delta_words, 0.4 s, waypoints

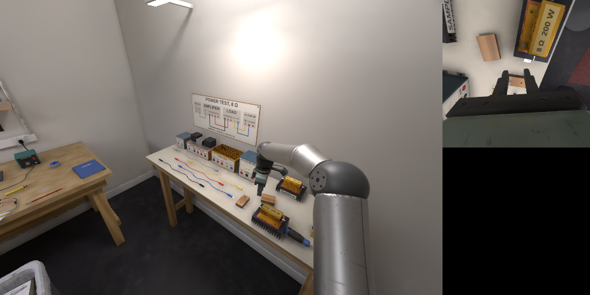R 188 561 604, 0 100 0, -40 0 -92, 30. Base. Camera 684, 0 47 88, 100 0 0

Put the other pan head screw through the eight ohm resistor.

R left 29 down 9 away 23 cw 49 B500500500
